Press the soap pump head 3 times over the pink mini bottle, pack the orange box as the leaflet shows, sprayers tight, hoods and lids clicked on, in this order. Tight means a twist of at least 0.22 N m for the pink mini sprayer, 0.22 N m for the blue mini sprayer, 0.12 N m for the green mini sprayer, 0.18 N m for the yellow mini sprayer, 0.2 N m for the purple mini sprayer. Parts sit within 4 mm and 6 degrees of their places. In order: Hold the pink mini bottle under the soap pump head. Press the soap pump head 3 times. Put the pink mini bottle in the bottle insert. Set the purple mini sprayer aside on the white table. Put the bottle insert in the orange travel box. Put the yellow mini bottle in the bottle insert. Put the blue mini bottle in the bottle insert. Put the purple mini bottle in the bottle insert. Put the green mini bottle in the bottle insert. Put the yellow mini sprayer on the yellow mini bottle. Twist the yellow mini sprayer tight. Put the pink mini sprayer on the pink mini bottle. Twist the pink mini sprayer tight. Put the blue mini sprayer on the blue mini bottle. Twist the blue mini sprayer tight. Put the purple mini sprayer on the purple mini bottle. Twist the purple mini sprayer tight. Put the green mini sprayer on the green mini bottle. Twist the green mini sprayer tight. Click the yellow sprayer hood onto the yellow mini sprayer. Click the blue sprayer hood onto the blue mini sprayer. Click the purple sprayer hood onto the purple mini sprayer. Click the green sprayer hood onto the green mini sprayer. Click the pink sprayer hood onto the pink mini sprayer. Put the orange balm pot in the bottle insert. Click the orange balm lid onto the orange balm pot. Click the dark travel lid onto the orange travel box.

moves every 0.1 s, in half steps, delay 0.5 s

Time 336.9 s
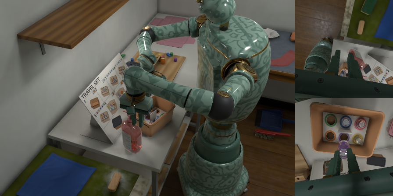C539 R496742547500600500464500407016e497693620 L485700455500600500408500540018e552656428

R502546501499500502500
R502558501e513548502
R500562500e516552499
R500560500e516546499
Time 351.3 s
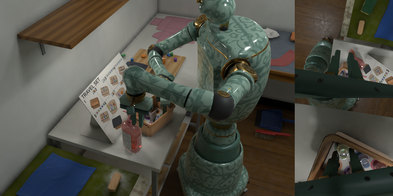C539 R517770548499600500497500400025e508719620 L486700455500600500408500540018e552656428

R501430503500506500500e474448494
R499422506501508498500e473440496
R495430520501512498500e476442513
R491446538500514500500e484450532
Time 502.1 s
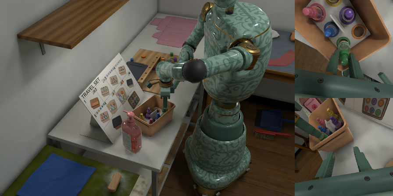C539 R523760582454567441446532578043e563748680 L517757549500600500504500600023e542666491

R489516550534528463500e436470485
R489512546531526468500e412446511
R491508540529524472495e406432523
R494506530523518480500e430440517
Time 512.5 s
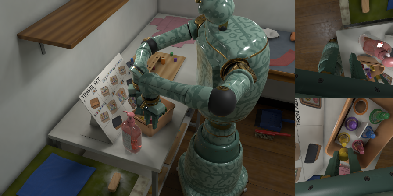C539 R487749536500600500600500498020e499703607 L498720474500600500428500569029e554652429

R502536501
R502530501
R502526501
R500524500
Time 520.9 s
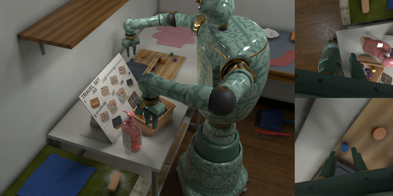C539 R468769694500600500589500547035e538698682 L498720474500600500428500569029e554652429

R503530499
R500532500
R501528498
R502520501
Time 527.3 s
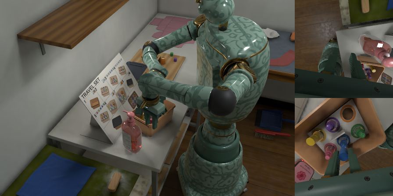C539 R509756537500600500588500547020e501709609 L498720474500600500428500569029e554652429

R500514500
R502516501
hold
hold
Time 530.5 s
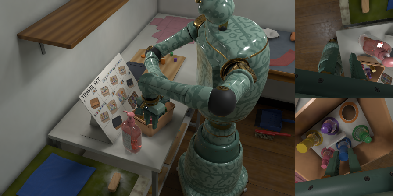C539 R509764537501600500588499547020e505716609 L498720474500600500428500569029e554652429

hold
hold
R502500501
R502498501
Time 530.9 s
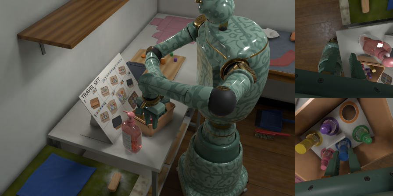C539 R509765537501600500588499547020e505716609 L498720474500600500428500569029e554652429

R502490501
R500476500
R500456500500504500500
R500442504500508500500e480460499
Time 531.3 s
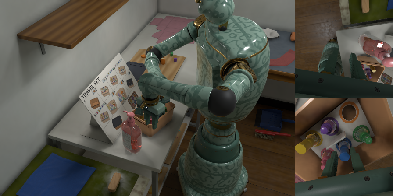C539 R508765537501600500588499547029e505716609 L498720474500600500428500569029e554652429

R498438517500514500500e479454512
R498444532501522498500e478452527
R493462556501528498500e484462552
R489482577500532500500e494476577
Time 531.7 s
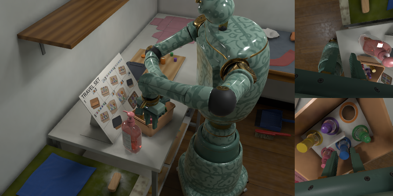C539 R509762537501600500588500547029e504715609 L498720474500600500428500569029e554652429

R488498594502534501500e505488594
R489506606503534499500e515496605
R488510607501534498500e526498611
R485512608501536498503e537498611
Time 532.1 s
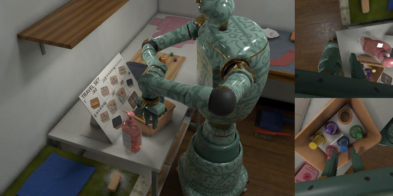C539 R508750540500600500593500537029e499705612 L498721474500600500428500569029e554652429

R486512607503536499500e544496606
R488512607503536499500
R488512607503534499500
R487510609502534501500
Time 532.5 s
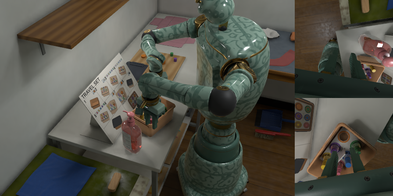C539 R506748559500600500599500513029e500702632 L498720474500600500428500569029e554652429

R485510608502534501500
R486512607501534498500
R486510607500536500500
R487510605502536501500
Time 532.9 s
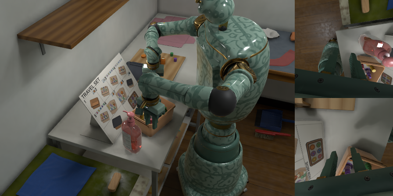C539 R503751583500600500599499486032e510701655 L498721474500600500428500569029e554652429

R487510605502534501500
R487510605500534500500
R491510605500534500500
R500510600502534501500
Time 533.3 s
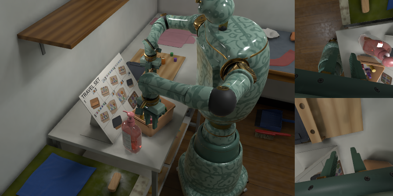C539 R499753606501600500592499461032e526696674 L498720474500600500428500569029e554652429

R519512594502534501500
R538512585500534500500
R557514579500534500500
R571516574500536500503
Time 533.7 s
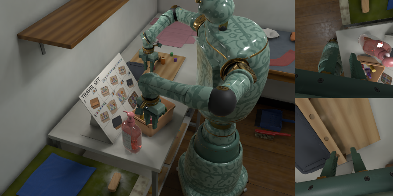C539 R497756630500600499579499438032e542689686 L498720474500600500428500569029e554652429

R576516573500536500500
R577516571501534498500
R576516573503534499500
R578516573500534500500e563460490
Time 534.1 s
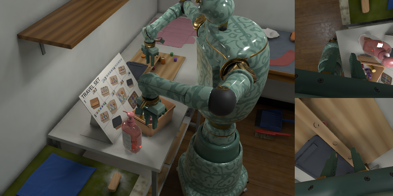C539 R501758651500600499560499420032e556680691 L498721474500600500428500569029e554652429

R578516573500534500500
R577516571500534500500
R569514565500532500500
R558512555500526500500
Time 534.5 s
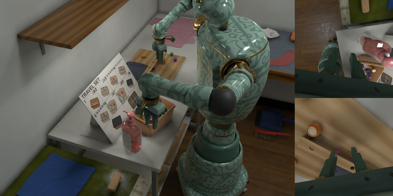C539 R517762667500600500537499407035e572667692 L498720474500600500428500569029e554652429

R542508541500518500500
R526504524500512500500
R513502511
hold
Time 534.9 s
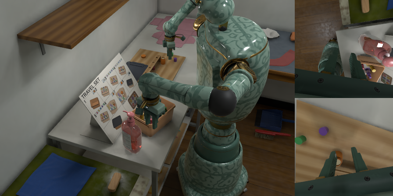C539 R534766682500600500512500401035e584658690 L498720474500600500428500569029e554652429

hold
hold
R499504502
R498508504
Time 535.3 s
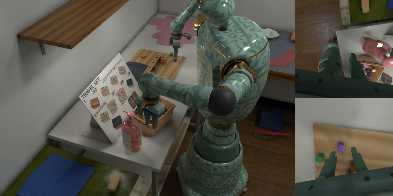C539 R544768691500600499497499400035e588655688 L498720474500600500428500569029e554652429

R496518505
R496526505
R498532504
R501532503e485524508
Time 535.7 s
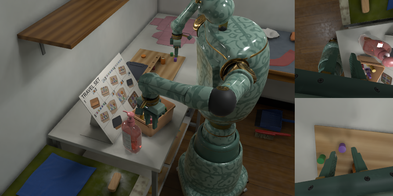C539 R544768692500600499496499400035e588655688 L498720474500600500428500569029e554652429

R500526500e490520506
R500520500
R500514500
R500506500
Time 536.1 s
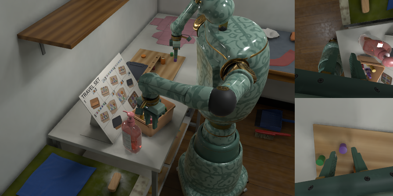C539 R543772693500600499496499400035e586658689 L498720474500600500428500569029e554652429

R500502500
hold
hold
R502500501500500500465
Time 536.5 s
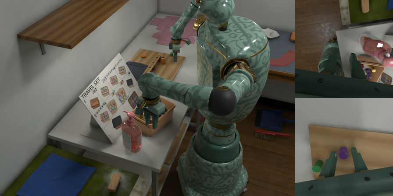C539 R543778693500600499496499400035e583662691 L498720474500600500428500569029e554652429

hold
hold
R500498500
hold
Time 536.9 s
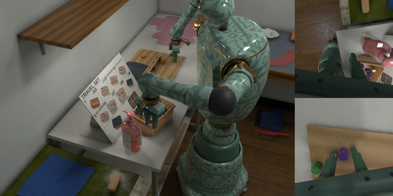C539 R543779693500600499496499400035e582663691 L498720474500600500428500569029e554652429

hold
hold
R499490497
R496482494
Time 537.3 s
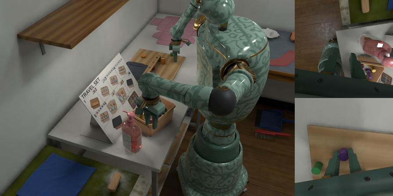C539 R543779693500600499496499400020e582663691 L498720474500600500428500569029e554652429

R487474485500502500500
R476468471
R459468451501502498500
R447474434
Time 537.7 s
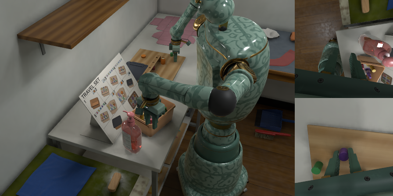C539 R543779693500600499496499400020e582662691 L498720474500600500428500569029e554652429

R440478426500502500500e474522507
R437480423e467532508
R434482421500504500500e455536509
R434484421e447542508
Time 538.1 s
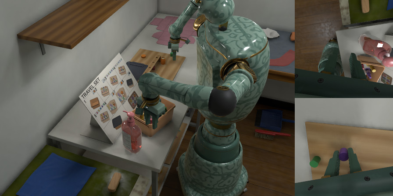C539 R539773688500600500495500400020e582660690 L498720474500600500428500569029e554652429

R436482422
R436482422499502502500
R436484422499504502500
R437482420500504500500
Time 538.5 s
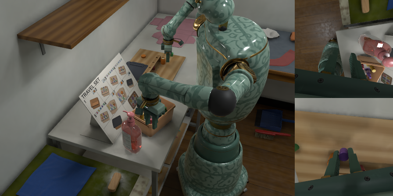C539 R527769674500600500494500400020e577664692 L498720474500600500428500569029e554652429

R447482416
R458484413500502500500
R474486407
R487486403498502499500
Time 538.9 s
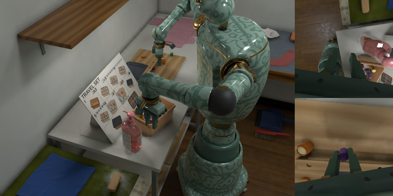C539 R511765655500600500491500400020e561677692 L498720474500600500428500569029e554652429

R494486399498504499500
R499488397
R500486395500502500500e421528444
R499486397500504500500
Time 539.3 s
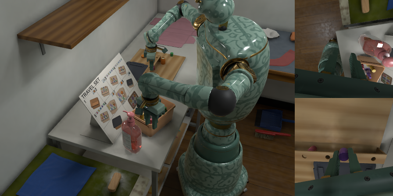C539 R500761639500600500489500401020e549686689 L498720474500600500428500569029e554652429

R499486397
R501488398
R501486398497502501500
R501486398497504501500
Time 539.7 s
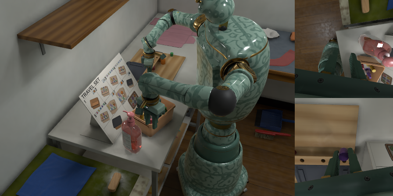C539 R498758617501600500487500401020e533695680 L498720474500600500428500569029e554652429

R499486397500504500500
R500486395
R500486395498502499500e460500400
R500486400497504501500e470502401
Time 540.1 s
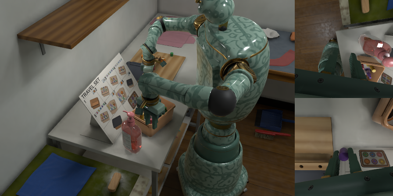C539 R498755591501600500485500401020e512699660 L498720474500600500428500569029e554652429

R500488409e478498412
R500490422e486494424
R500492445e492496447
R501494467498502499500e498498468
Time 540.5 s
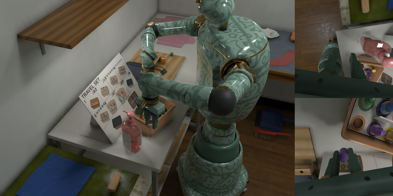C539 R497753571500600501483501402020e503699644 L498720474500600500428500569029e554652429

R500496487e500500487
hold
R500500500
hold
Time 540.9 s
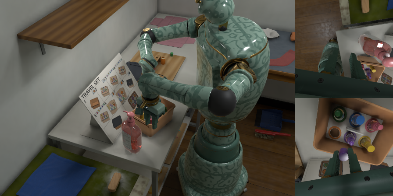C539 R497750551500600500481500402020e497698624 L498720474500600500428500569029e554652429

hold
R499506502501500503500
R498514504
R498524504
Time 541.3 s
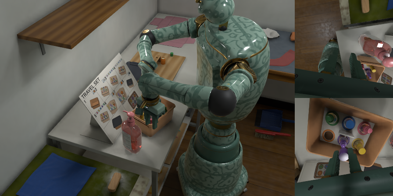C539 R497750547501600500480500402020e497698620 L498721474500600500428500569029e554652429

R498532504501500503500
R499536502
R499534502
R501532503
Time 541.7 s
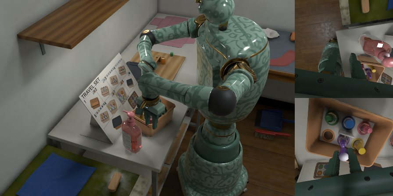C539 R496751547500600500480500402020e497698620 L498720474500600500428500569029e554652429

R502526501
R502524501
R500520500
R500518500
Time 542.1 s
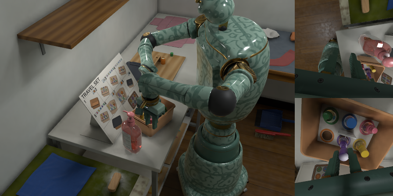C539 R496758547499600501480500402020e499703620 L498720474500600500428500569029e554652429

R500516500e507518499
R500516500
R499518502
hold
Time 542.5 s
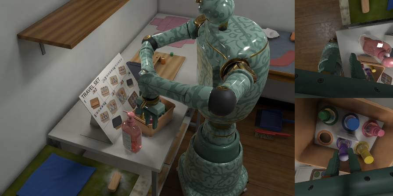C539 R496764548498600501480500402020e500707620 L498720474500600500428500569029e554652429

hold
R499516502
R499512502
R501508503
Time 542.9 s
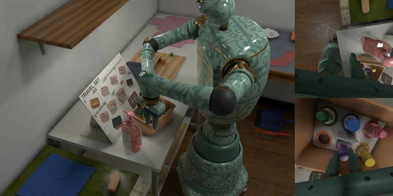C539 R496765547498600500480500402020e501708620 L498720474500600500428500569029e554652429

R501500503
R499494502
R499490502
R502488501
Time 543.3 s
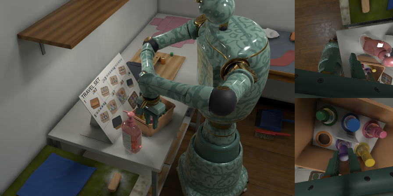C539 R496765547499600500480500402020e501708620 L498720474500600500428500569029e554652429

R502492501
R500496500
hold
hold
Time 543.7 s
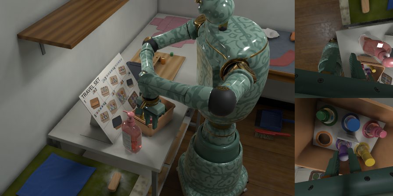C539 R496764547499600501480500402020e500707620 L498721474500600500428500569029e554652429

hold
R502500501
R502504501
R502508501
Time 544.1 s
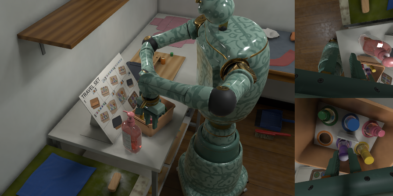C539 R496763548498600501480500402020e500707620 L498720474500600500428500569029e554652429

R500508500
R500506500
R500504500
hold
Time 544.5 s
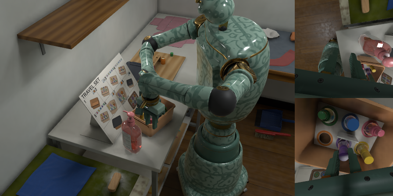C539 R496763548498600501480500402020e500707620 L498720474500600500428500569029e554652429

R502502501500500500514
R502502501500500500509
hold
hold
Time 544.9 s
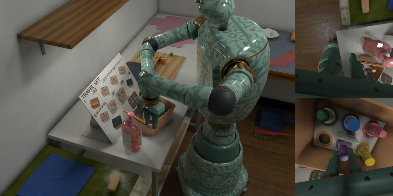C539 R496765548498600501480500402020e500708620 L498720474500600500428500569029e554652429

R500498500
R500490500
R500476500
R500458500
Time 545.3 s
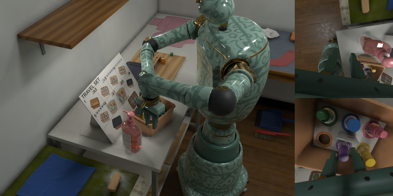C539 R496765548498600501480500402029e501708620 L498721474500600500428500569029e554652429

R501442503500498500500
R502438514500496500500
R506444529500494500500e491466527
R506462552501494498500e501480549
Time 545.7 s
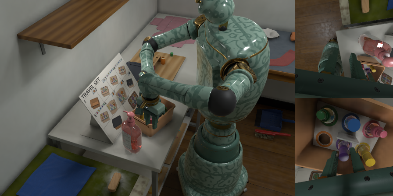C539 R496764548499600501480500402029e500706620 L498721474500600500428500569029e554652429

R507480572501492498500e509490569
R510498589500492500500e520500587
R514510600500492500500e532508598
R512512604501492498500e541508598
